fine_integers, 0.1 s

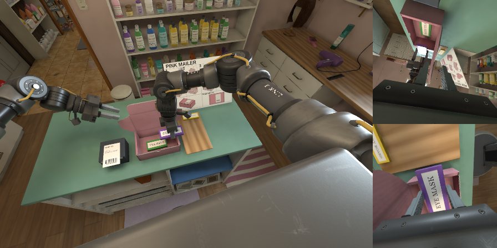R 525 -81 106, 0 0 -100, -100 6 0, 54. L 616 139 228, -8 -79 -61, 100 -7 -3, 30. Base. Camera 120 -23 732, 55 -19 -81, -32 -95 0
52451,-8053,10613,-21538,22856,71,5359,61592,13879,22827,17458,16423,-8814,3011,0,0,0

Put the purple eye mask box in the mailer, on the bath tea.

52794,-2779,10390,-21505,22820,41,4797,61567,13854,22851,17457,16420,-8811,3011,3,0,-5
